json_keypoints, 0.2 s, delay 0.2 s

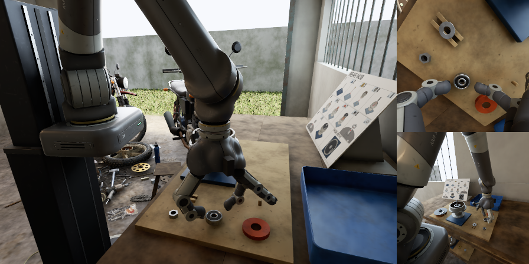R 447 -222 34, -1 0 -100, 87 49 0, 44, tips 0 -35 158, 30 125 157, 0 33 161, -30 125 157. Camera 475 -635 361, -13 93 -33, 99 13 -3
{"arm": {"points": [447.1, -222.1, 154.4, 418.5, -238.0, 34.6, 474.5, -206.1, 34.3], "thumb": [0.0, -35.1, 157.7], "index": [30.3, 124.6, 156.8], "middle": [0.0, 32.7, 160.6], "ring": [-30.3, 124.8, 156.9]}}

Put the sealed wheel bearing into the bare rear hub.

{"arm": {"points": [446.4, -221.4, 143.3, 419.4, -237.0, 23.4, 472.9, -206.4, 23.2], "thumb": [0.0, -31.5, 157.7], "index": [30.3, 124.5, 156.8], "middle": [0.0, 29.7, 160.1], "ring": [-30.3, 124.8, 157.1]}}
